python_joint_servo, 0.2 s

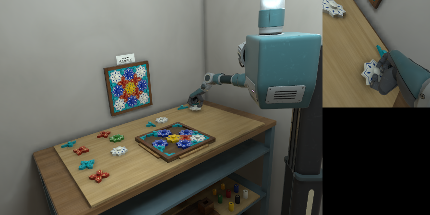R joints -28 52 45 66 75 -52 -32, 292 -712 33, 0 0 -100, 93 -36 0, 8, tips 18 31 106, 18 63 107, 6 43 69, -10 40 62, -21 39 56. Torso joints 828. Base. Camera 292 830 580, 14 -93 -33, -99 -12 -8
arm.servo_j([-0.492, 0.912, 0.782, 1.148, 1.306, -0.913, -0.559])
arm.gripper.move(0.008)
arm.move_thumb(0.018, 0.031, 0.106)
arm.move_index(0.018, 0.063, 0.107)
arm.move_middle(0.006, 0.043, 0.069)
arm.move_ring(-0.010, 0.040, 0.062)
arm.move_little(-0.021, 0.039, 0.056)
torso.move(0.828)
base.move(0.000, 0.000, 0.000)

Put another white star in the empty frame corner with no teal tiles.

arm.servo_j([-0.566, 0.928, 0.816, 1.242, 1.280, -0.929, -0.436])
arm.gripper.move(0.000)
arm.move_thumb(0.018, 0.038, 0.103)
arm.move_index(0.019, 0.055, 0.104)
arm.move_middle(0.006, 0.043, 0.066)
arm.move_ring(-0.010, 0.040, 0.060)
arm.move_little(-0.020, 0.040, 0.054)
